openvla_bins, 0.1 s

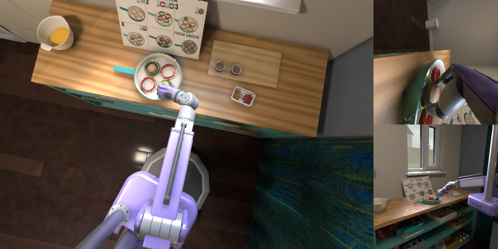R -114 -194 1077, -10 -61 79, -99 15 -1, 22, tips 15 16 122, 15 75 123, 7 33 70, -7 29 64, -17 31 57. Base. Camera 1105, 0 -8 -100

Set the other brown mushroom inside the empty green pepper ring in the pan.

128 128 130 128 128 128 20 128 128 128 128 128 128 128 128 128 128 128 128 128 128 128 128 128 128
